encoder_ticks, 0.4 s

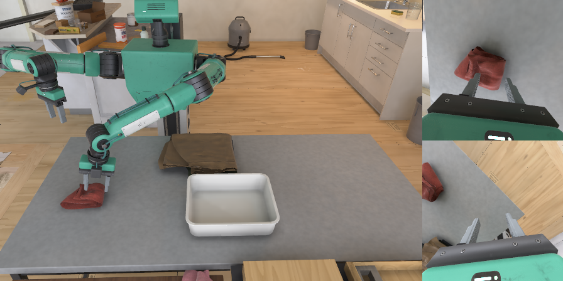R joints 116 66 -96 118 -72 100 -97, 472 -330 204, 0 1 -100, -51 -86 0, 59. L joints 103 -3 -116 59 121 -63 66, 692 -121 57, 4 -22 -97, -21 95 -22, 56. Torso joints 507. Base. Camera 1509 338 815, -83 -6 -55, -8 100 1
3364,2799,951,3390,1224,3185,948,59,3222,2016,728,2720,3430,1330,2795,56,507,0,0,2048

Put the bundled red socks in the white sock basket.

3364,2799,951,3390,1223,3185,948,59,3205,2007,710,2709,3430,1351,2783,56,508,0,0,2048
